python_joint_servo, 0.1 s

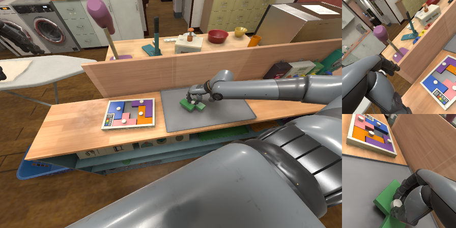R joints -12 97 -17 128 72 -26 8, 459 -333 74, 0 0 -100, 84 54 0, 15, tips 17 29 123, 25 60 124, 6 60 124, -13 41 58. L joints 53 65 -11 115 82 -96 20, 552 222 424, 1 0 -100, -86 51 0, 96, tips 17 13 122, 29 -106 123, 6 -107 125, -18 -107 121. Torso joints 678. Camera 115 -30 600, 50 -23 -83, -42 -91 0
right.servo_j([-0.207, 1.687, -0.300, 2.226, 1.251, -0.459, 0.147])
right.gripper.move(0.015)
right.move_thumb(0.017, 0.029, 0.123)
right.move_index(0.025, 0.060, 0.124)
right.move_middle(0.006, 0.060, 0.124)
right.move_ring(-0.013, 0.041, 0.058)
left.servo_j([0.928, 1.130, -0.184, 2.005, 1.437, -1.679, 0.353])
left.gripper.move(0.096)
left.move_thumb(0.017, 0.013, 0.122)
left.move_index(0.029, -0.106, 0.123)
left.move_middle(0.006, -0.107, 0.125)
left.move_ring(-0.018, -0.107, 0.121)
torso.move(0.678)

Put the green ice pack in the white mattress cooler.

right.servo_j([-0.214, 1.721, -0.274, 2.242, 1.276, -0.457, 0.160])
right.gripper.move(0.001)
right.move_thumb(0.021, 0.063, 0.108)
right.move_index(0.024, 0.042, 0.117)
right.move_middle(0.006, 0.043, 0.115)
right.move_ring(-0.013, 0.042, 0.057)
left.servo_j([0.925, 1.131, -0.182, 2.006, 1.438, -1.678, 0.352])
